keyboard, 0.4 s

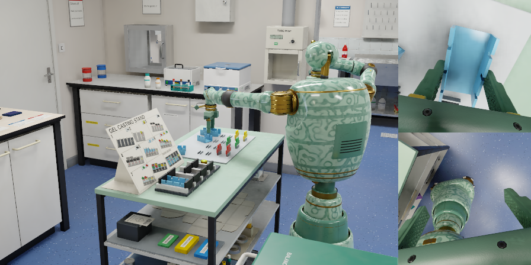R 672 505 2493, 0 100 0, 92 0 38, 110. L 68 700 2495, 0 100 0, 36 -1 93, 56. Base. Camera 741, 0 28 96, 100 0 0

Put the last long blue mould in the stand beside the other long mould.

L> r20 s1 x5
